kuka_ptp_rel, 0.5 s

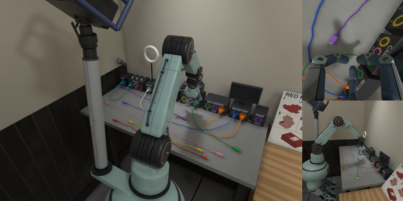R joints -5 27 98 6 35 3, 548 69 92, 20 9 -97, 98 -5 20, 21, tips 0 -18 133, 16 9 133, -16 10 133. Torso joints 269. Base. Camera -437 -279 786, 70 46 -54, 52 -85 -4

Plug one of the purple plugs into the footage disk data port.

PTP_REL {A1 -1.68, A2 0.12, A3 0.34, A4 -3.72, A5 2.55, A6 24.08}
GRIP(21.2)
